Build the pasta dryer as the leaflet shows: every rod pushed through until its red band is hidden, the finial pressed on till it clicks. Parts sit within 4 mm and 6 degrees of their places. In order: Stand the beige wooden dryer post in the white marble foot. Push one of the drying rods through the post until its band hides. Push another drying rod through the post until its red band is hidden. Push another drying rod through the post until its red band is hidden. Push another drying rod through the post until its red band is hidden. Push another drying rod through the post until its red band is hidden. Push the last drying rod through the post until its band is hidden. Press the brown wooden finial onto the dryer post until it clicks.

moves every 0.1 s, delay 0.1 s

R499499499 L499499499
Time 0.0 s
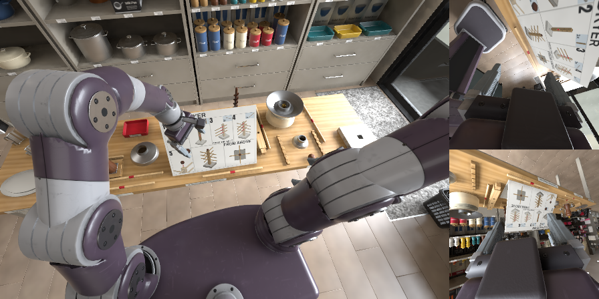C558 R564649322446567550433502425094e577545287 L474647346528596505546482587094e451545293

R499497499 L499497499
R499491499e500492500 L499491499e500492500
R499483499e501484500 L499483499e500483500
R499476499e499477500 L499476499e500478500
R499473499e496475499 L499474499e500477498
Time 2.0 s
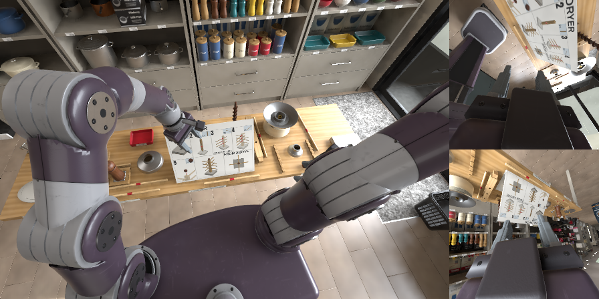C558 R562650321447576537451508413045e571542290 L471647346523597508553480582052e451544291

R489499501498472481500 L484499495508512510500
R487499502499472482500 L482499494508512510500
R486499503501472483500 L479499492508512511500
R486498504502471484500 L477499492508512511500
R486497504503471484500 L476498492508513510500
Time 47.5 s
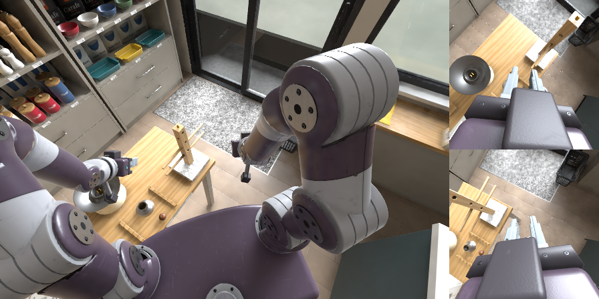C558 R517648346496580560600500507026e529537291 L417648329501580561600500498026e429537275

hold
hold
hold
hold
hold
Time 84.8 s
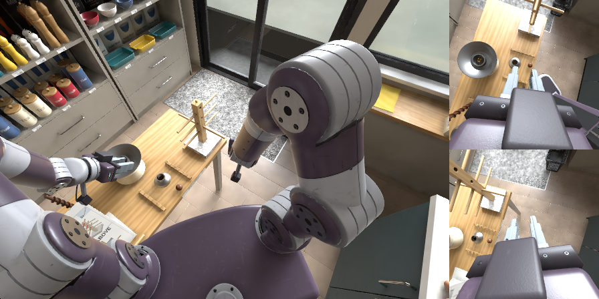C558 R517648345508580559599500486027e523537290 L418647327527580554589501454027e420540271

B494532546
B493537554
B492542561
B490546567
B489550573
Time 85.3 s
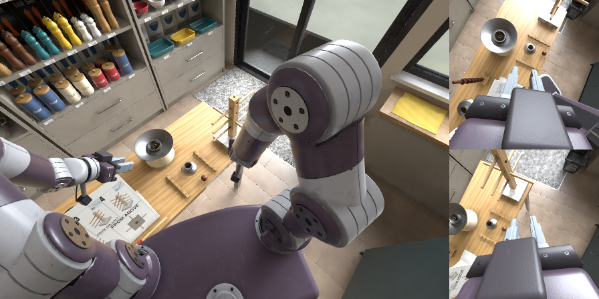C558 R518648345508580559599500486027e526537290 L419648327527580554589501454027e423540272

R499499498501500500500 B488553577
B488555580
B488556582
B487557583
B487557583
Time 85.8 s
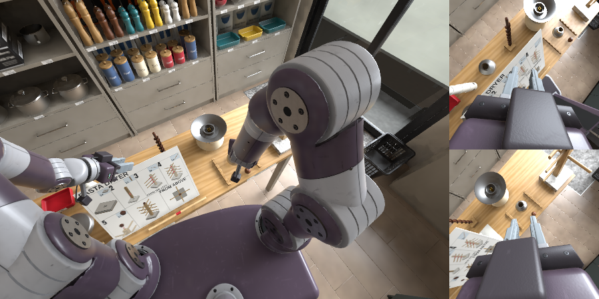C558 R518648345508580560599500486027e526537290 L419648327527580554589500454027e423540272

B488555582
B488554579
R502499499 B489551575
L502499499500500500500 B490548570
B491544564
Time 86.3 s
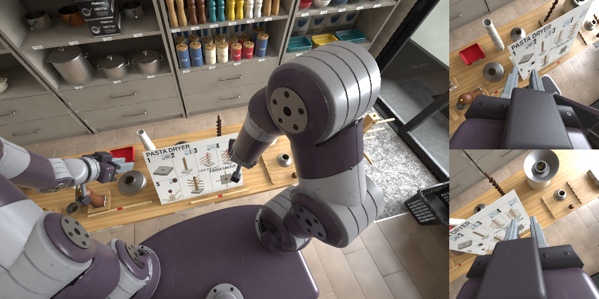C558 R518647345509580560599500486027e523537290 L419648327527580554589500454027e421540270

L503499500 B492540557
B493534550
B494528542
B496522533
B497516523
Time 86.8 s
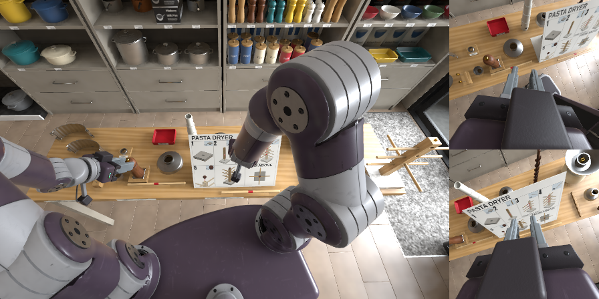C558 R519647345509580560599500486027e527537291 L419648327528580554589500454027e424540273

B499509513
hold
hold
hold
hold
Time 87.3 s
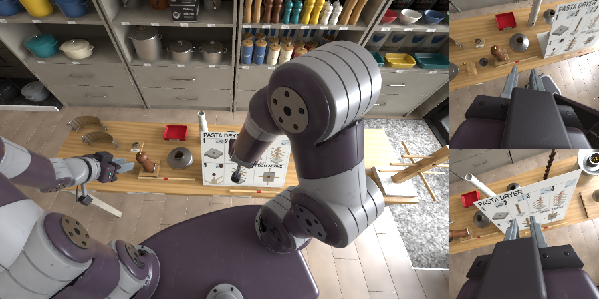C558 R518648345508580560599500486027e526537291 L419648327527580554589500454027e423540273

hold
R484509500499491499500
R468519503498482498500
R457527506497476498500
R451530506496473498500
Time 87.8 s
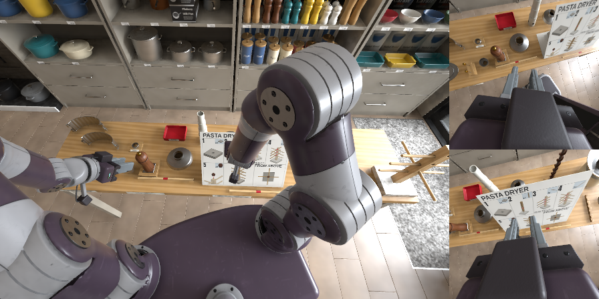C558 R509653347500581559600498502027e520542297 L419648327527580554589500454027e423540273

R449531505496471498500
R448531504496470498500
R449531503496470498500
R449531502496470498500
R450531502496470498500
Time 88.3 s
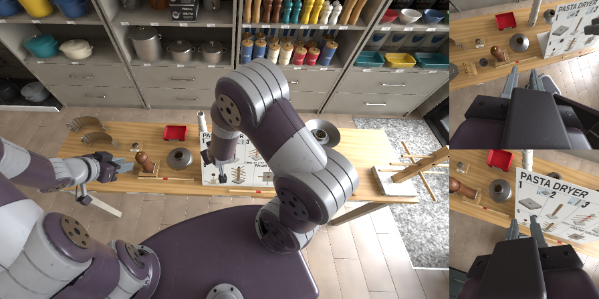C558 R483670350477585547585494552027e507556309 L419648327527580554589500454027e423540273

R450531502496470498500
R450530502496471498500
R451530502496471498500
R452531502496470498500
R454532501496471499500
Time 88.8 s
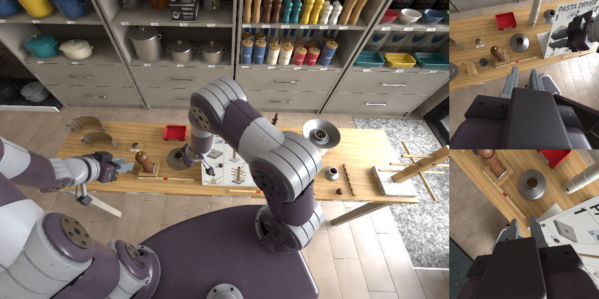C558 R458685352464589527552495585027e496569318 L419648327527580554589500455027e423540273

R459536500496474499500
R465539500496477498500
R474543500498482498500
R483544500499488499500
R491538500499494501500
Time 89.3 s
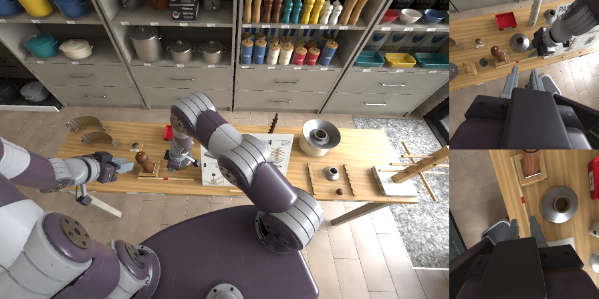C558 R437707353462592504508500600027e481595330 L419648327527580554589500455027e424540272

R497530500500497501500
R500517500
hold
hold
R500499500
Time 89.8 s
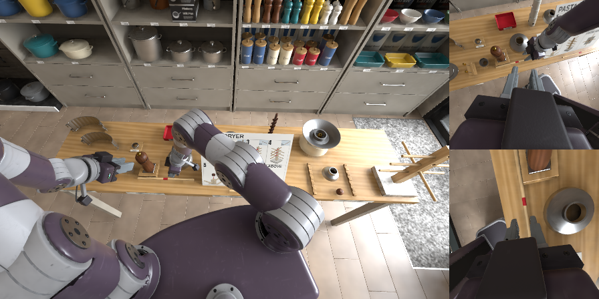C558 R435718353461592501504500600027e480604330 L419648327527580554589500454027e423540272

hold
hold
hold
R501512500
R500525500
